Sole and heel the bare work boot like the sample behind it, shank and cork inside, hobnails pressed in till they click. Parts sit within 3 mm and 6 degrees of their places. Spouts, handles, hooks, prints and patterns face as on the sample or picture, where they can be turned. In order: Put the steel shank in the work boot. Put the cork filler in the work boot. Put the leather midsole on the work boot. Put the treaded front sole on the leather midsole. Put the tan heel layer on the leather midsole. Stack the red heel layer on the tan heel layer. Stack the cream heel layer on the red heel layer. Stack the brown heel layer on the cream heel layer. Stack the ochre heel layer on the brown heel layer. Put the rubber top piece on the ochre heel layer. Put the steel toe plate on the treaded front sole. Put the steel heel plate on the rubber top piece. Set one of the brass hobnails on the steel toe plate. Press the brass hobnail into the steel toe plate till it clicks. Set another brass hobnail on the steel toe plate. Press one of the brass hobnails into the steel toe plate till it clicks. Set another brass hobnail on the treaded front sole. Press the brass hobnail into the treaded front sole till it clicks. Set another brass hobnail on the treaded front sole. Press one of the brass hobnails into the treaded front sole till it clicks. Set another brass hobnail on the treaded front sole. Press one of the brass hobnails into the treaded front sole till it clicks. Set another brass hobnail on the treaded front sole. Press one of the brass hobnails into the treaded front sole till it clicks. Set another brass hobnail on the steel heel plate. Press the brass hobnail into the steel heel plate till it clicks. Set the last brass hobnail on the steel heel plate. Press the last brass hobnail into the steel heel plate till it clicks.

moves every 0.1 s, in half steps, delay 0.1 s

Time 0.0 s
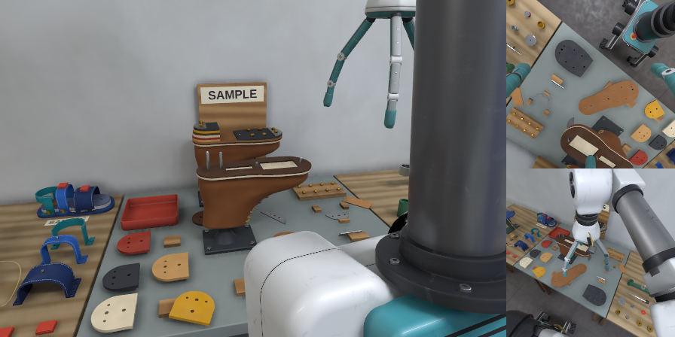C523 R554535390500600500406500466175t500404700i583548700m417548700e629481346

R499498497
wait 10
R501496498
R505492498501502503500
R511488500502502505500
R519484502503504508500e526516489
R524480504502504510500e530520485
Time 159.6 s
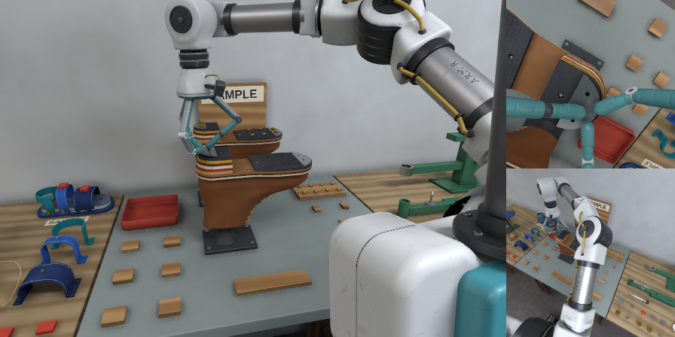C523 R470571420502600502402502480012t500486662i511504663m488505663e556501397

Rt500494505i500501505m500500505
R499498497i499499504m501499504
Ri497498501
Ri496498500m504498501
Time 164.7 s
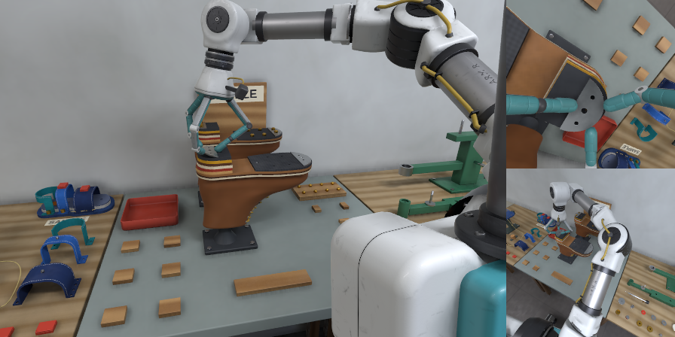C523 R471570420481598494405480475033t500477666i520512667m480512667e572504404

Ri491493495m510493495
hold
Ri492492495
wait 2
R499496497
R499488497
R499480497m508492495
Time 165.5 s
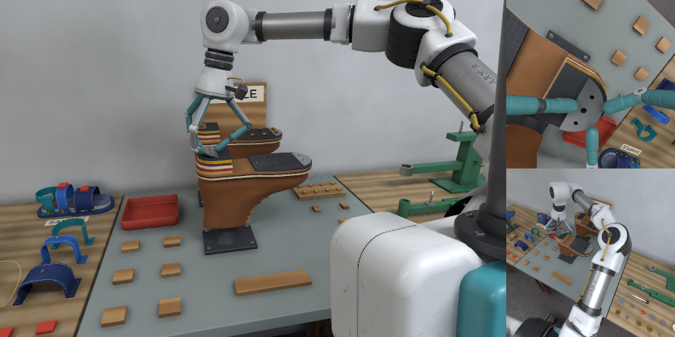C523 R471570420481598494405480475032t500476666i518512667m482513667e572504404

R499472497501500498500t500509495i494492496m506492496
R497478497504502491500m504493497
R493486495505504483500t500511494i496493497m503493498
R490498493508504477500
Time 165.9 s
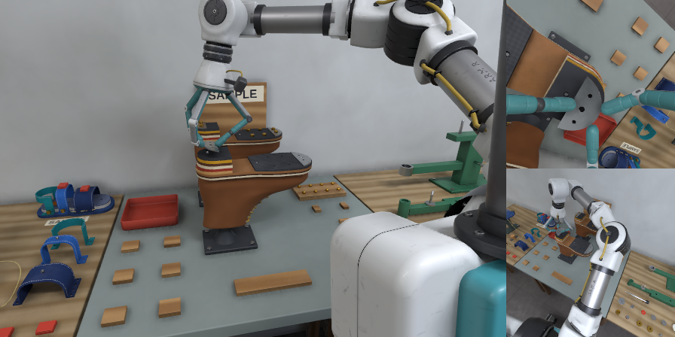C523 R471567420483598495405483476030t500474667i516511666m484512665e571503403

R490502493507504475500
R492504494508504477500i497492497m502492498
R495504496505506483500
R497502497
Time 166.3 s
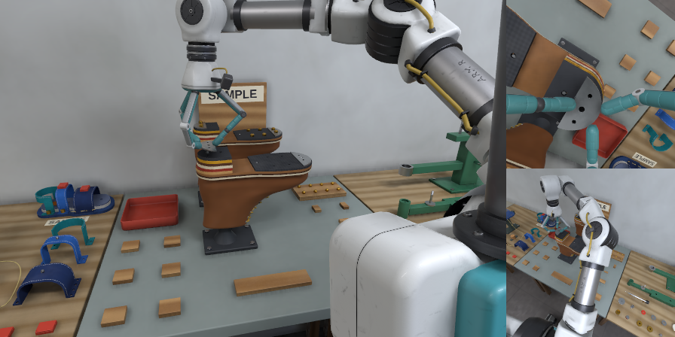C523 R471568420497600499403497478030t500474667i516511666m484511666e561501399

R499500497
R499500497501500498500t500512494i498492499m501492499
hold
hold
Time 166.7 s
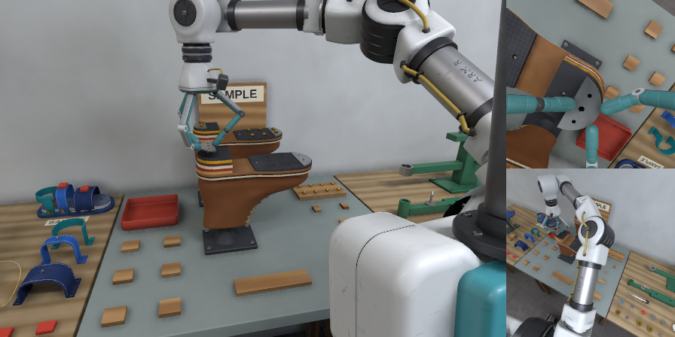C523 R471568420500600500402500479031t500474667i516511666m483511666e558501397

hold
R499500497
R494502498501502498500
R494506498
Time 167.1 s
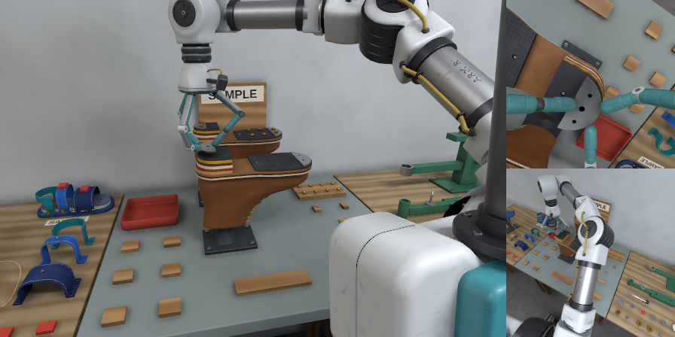C523 R471568420500600500402500479032t500474667i517510667m482510667e558501397

R494510498
R497512497501500498500
R499514497
R498512495
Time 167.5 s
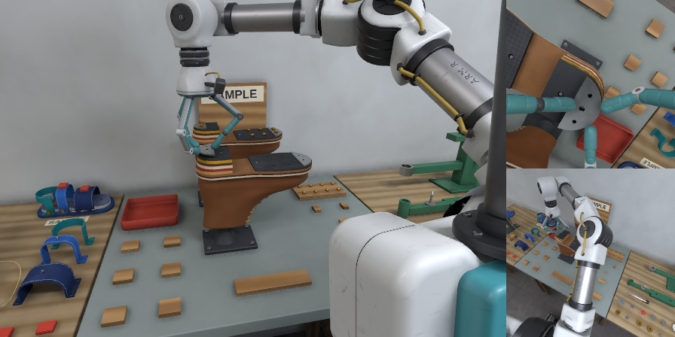C523 R470570420501600500402501480032t500474667i517510667m482510667e556502397

hold
hold
R499500497
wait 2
R499500497500500500500t500508496i498495498m502495498
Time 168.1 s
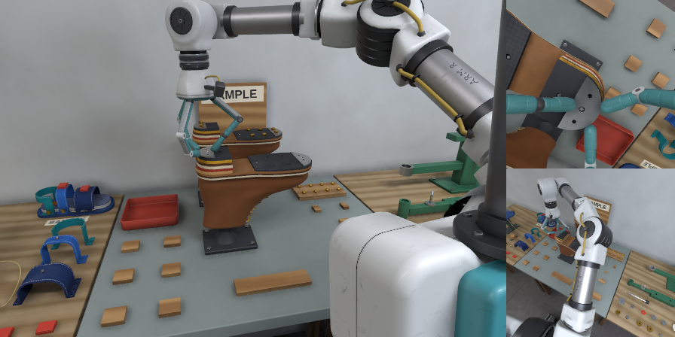C523 R470571420501600500402501480032t500474667i517510667m482510667e556502397

Rt500501500i500499500m500499500
Rt500499500i501500500m499500500
Rt500498500i502501500m498501500
Rt500497500
Rt500496502i503502500m497502500
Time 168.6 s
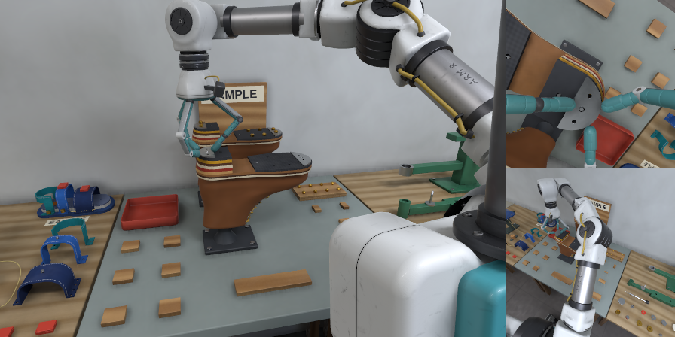C523 R470572420501600500402501480034t500473666i519511667m480511667e556503397

Rt500496505
Rt500497505
hold
Rt500497503
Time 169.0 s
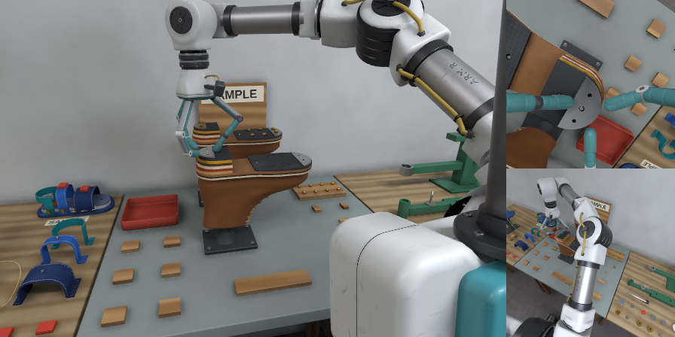C523 R470571420501600500402502479040t500471670i521512667m478512668e556502397

Rt500496503
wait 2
R501492498
R504482502499498502500t500496502i498499500m503499500
R517472512499492502500t500498500i496498500m505498500
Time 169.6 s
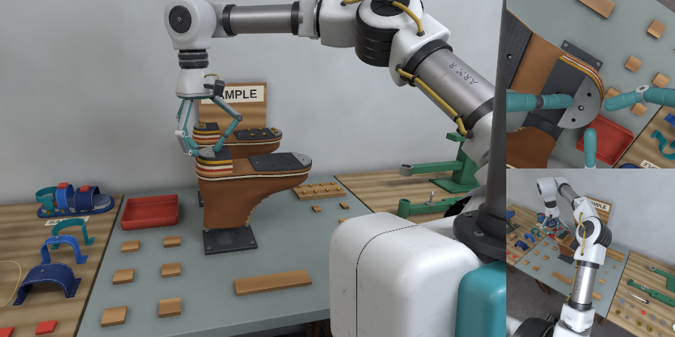C523 R470571420502600500402502479041t500469672i521512667m478512668e556502397

R534468528499486502500t500500499i496498500
R556474546500476500500i496498500m504497500
R575486563500468500500t500501500i500499500m500499500
R590502575500460500500t500505496i497498498m503498498
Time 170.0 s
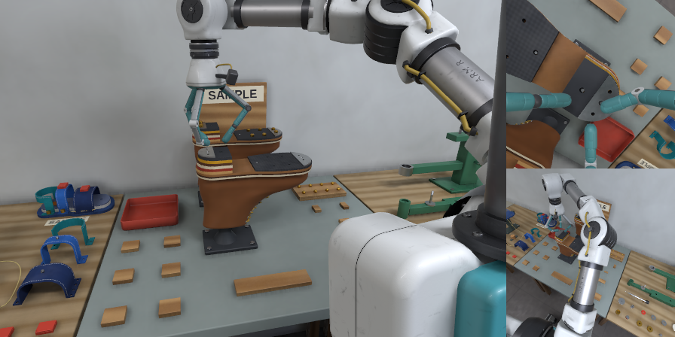C523 R476566426501600500405501470034t500468672i516510667m483509667e560501398

R596516580500456500500t500503496i498499500m502499500
R598528581500456500500t500506498i498499501e573522533
R596536580500456500500t500510499m501500501
R596540580500456500500t500502499i498499500m502499500
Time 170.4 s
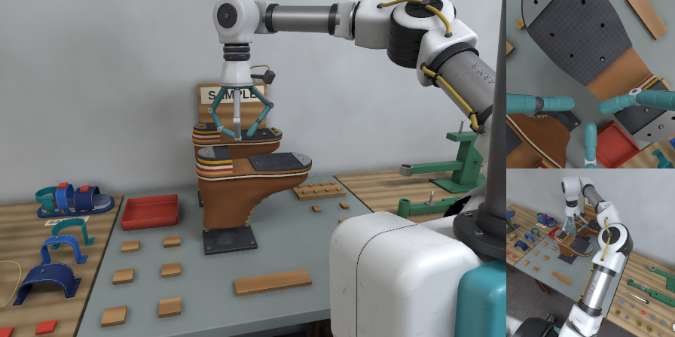C523 R492569440501600500415500448027t500474668i515508667m485508667e573504404

R596544580501456498500t500504497i494496497m506496497
R594548580501456498500t500505500i501500500m500500501
R593552577501456498500t500503501i502501501m498501501
R595556573500456500500t500503502
